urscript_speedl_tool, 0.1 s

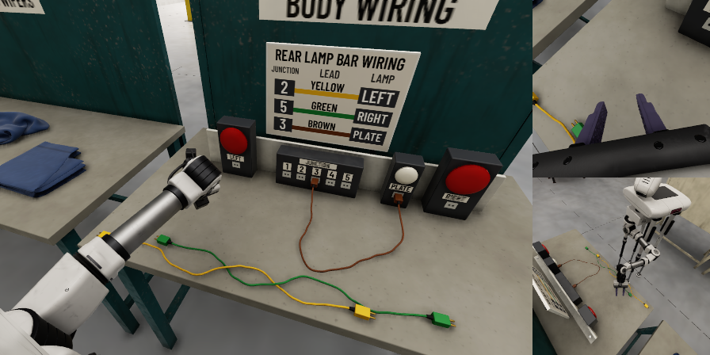R -210 507 547, -34 78 52, 83 -1 56, 46. Base. Camera 604, 0 62 79, 100 0 0

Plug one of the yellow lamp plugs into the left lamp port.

speedl(in_tool([0.062, -0.211, 0.070, 0.38, -0.01, -0.38]), a=5)
rq_move(149)
set_base([0.000, 0.000, 0.00])
